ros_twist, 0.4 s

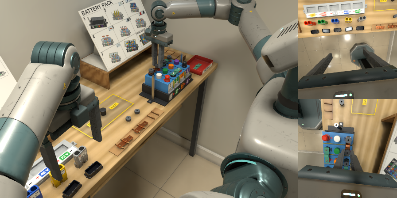R 634 -414 134, 0 0 -100, 99 -14 0, 23. L 451 287 292, 0 0 -100, 0 -100 0, 128. Base. Camera 81 565 803, 41 -67 -62, -85 -53 0

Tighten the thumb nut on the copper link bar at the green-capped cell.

right_twist: {linear: {x: 0.002, y: -0.001, z: 0.000}, angular: {x: 0.00, y: 0.00, z: -0.02}}
right_gripper: {position: 0.038}
left_twist: {linear: {x: 0.000, y: 0.000, z: 0.000}, angular: {x: 0.00, y: 0.00, z: 0.00}}
left_gripper: {position: 0.128}
cmd_vel: {linear: {x: 0.000, y: 0.000}, angular: {z: 0.000}}
